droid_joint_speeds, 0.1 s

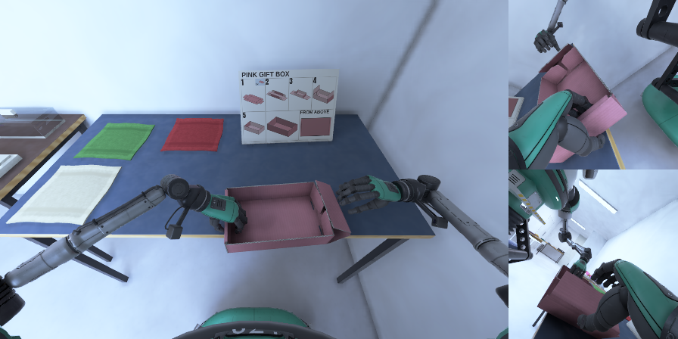R joints 26 45 -27 56 138 -102 -109, 401 -271 96, -7 79 -61, -5 61 79, 67, tips 15 6 124, 21 87 125, 4 87 125, -13 88 122, -28 88 110. L joints 28 44 -50 107 76 -62 -51, 365 75 27, -1 -3 -100, 0 100 -3, 32, tips 15 -23 125, 21 -70 125, 4 -70 125, -12 -71 121, -28 -72 109. Torso joints 302. Base. Head 0 44. Camera 111 0 576, 67 0 -74, 0 -100 0

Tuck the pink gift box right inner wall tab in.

[-0.13, -0.07, 0.01, 0.20, -0.04, 0.19, 0.01, 0.31, 0.000, 0.000, 0.000, 0.000, 0.000, 0.000, 0.000, 0.000, 0.000, 0.000, 0.000, 0.000, 0.000, 0.000, 0.000, 0.00, 0.00, 0.00, 0.01, -0.01, 0.00, 0.01, 0.67, 0.000, 0.000, 0.000, 0.000, 0.000, 0.000, 0.000, 0.000, 0.000, 0.000, 0.000, 0.000, 0.000, 0.000, 0.000, 0.000, 0.000, 0.000, 0.00, 0.00, 0.00]
